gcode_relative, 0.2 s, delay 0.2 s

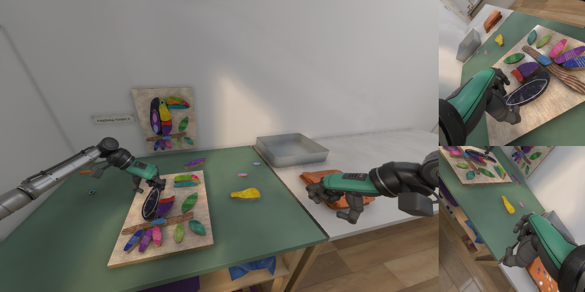R 435 -270 949, 0 0 -100, 77 64 0, 23, tips 17 21 107, 16 73 107, 6 43 74, -10 41 66, -21 39 59. L 570 288 857, -1 0 -100, -14 99 1, 35, tips 15 -13 112, 15 -82 113, 6 -43 74, -10 -40 66, -21 -39 59. Base. Camera 167 4 1288, 87 4 -48, 4 -100 -1

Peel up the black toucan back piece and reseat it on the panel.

T1 G91 G1 X0.0 Y0.0 Z0.0 A0.0 B0.0 C0.0 S23.1
T2 G91 G1 X0.6 Y0.1 Z-17.2 A0.0 B-0.2 C0.2 S35.0
